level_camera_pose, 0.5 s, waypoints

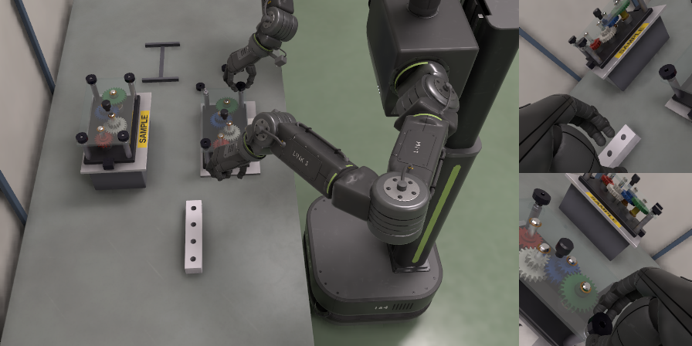R -46 1070 1083, -1 100 -1, -99 -1 -15, 19, tips 13 23 104, 20 54 106, 5 54 105, -9 36 47, -18 35 43. L -64 1020 760, 0 100 0, 99 0 -12, 32, tips 13 -17 105, 20 -61 105, 5 -61 105, -9 -34 55, -18 -33 50. Base. Camera 1173, 0 80 60, 100 0 0
R488768521499600499401499485019t500500500i500500500m500500500r500500500l500500500 L484755440500600500599500488032t500500500i500500500m500500500r500500500l500500500 B500500500

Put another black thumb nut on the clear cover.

R488768521499600500401499489004t501509498i499494499m500496499
